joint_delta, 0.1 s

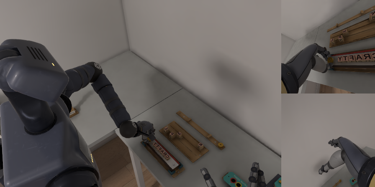R joints -22 34 38 142 -100 32 -118, 418 -277 1305, 50 87 3, 85 -50 20, 96, tips 15 -12 123, 21 106 124, 4 106 125, -13 107 122, -28 104 102. L joints 55 47 -108 118 11 -90 128, 405 232 864, 4 3 -100, -81 -59 -5, 15, tips 15 -32 124, 24 -65 125, 6 -60 125, -10 -40 62, -21 -39 56. Torso joints 832. Camera 145 -516 1878, 24 70 -67, 90 -42 -12

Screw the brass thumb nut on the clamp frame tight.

R500500500499502500498500 L519538466518442594417485t502479492i498512497m500510496r500500498l500500499
